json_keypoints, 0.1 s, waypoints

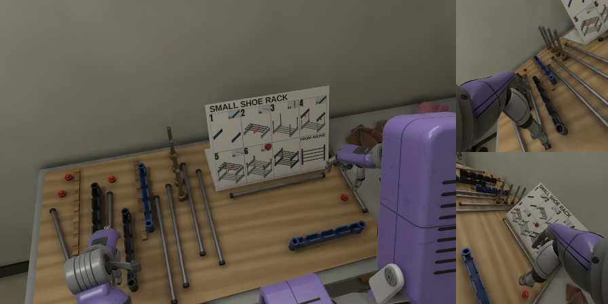R 447 -118 221, 0 2 -100, 86 51 1, 46, tips 15 4 125, 15 87 126, 6 44 74, -10 40 66. L 402 512 149, 0 0 -100, -100 0 0, 96, tips 15 12 123, 21 -106 124, 4 -106 125, -13 -107 122. Base. Camera 18 352 982, 60 -19 -77, -26 -96 3
{"right": {"points": [447.2, -120.5, 341.1, 419.0, -135.3, 220.8, 476.0, -101.6, 221.5], "thumb": [15.3, 4.2, 124.6], "index": [15.4, 86.9, 125.6], "middle": [6.0, 43.8, 74.5], "ring": [-10.1, 39.9, 66.1]}, "left": {"points": [401.8, 511.8, 269.4, 343.6, 511.7, 149.5, 459.6, 511.8, 149.3], "thumb": [15.0, 12.0, 123.1], "index": [21.1, -105.6, 124.2], "middle": [4.0, -106.2, 125.3], "ring": [-12.6, -106.9, 121.5]}, "base": [0.0, 0.0, 0.000]}

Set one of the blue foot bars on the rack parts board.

{"right": {"points": [439.6, -120.5, 329.0, 421.7, -134.4, 208.4, 457.6, -97.8, 209.8], "thumb": [15.3, 15.2, 124.6], "index": [15.4, 75.9, 125.6], "middle": [5.9, 43.1, 75.2], "ring": [-10.1, 39.9, 66.0]}, "left": {"points": [402.0, 512.8, 268.5, 344.0, 512.7, 148.5, 460.0, 512.8, 148.5]}, "base": [-0.7, 0.0, 0.000]}
